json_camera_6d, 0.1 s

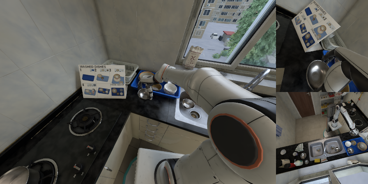R 59 8 752, 0 70 71, -57 -59 58, 115, tips 21 -1 177, 33 135 178, 9 135 178, -14 58 84, -30 58 76. Base. Camera 1480, 0 -71 -71
{"arm": {"position": [0.059, 0.008, 0.752], "rotation": [-0.823, 0.402, -0.402, -0.569, -0.587, 0.576], "gripper": 0.115, "thumb": [0.021, -0.001, 0.177], "index": [0.033, 0.135, 0.178], "middle": [0.009, 0.135, 0.178], "ring": [-0.014, 0.058, 0.084], "little": [-0.030, 0.058, 0.076]}, "base": [0.000, 0.000, 0.000]}

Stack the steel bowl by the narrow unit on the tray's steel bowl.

{"arm": {"position": [0.087, -0.032, 0.743], "rotation": [-0.823, 0.403, -0.402, -0.569, -0.586, 0.577], "gripper": 0.100, "thumb": [0.021, 0.013, 0.179], "index": [0.033, 0.127, 0.179], "middle": [0.009, 0.127, 0.178], "ring": [-0.014, 0.059, 0.081], "little": [-0.030, 0.059, 0.074]}, "base": [0.000, 0.000, 0.000]}
